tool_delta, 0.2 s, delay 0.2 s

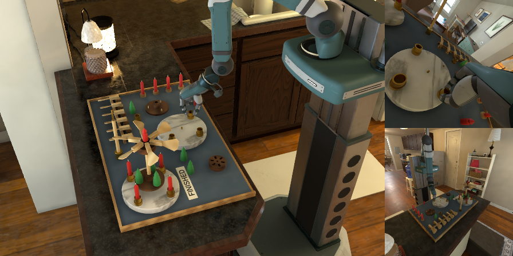R -22 1031 1310, 0 100 2, -100 -1 10, 6, tips 15 31 124, 16 60 125, 7 45 63. Base. Camera 2008, -1 65 76, 100 1 0

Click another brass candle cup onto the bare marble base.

R500499507500500500494t506541478i509461476m500500501 B500500500
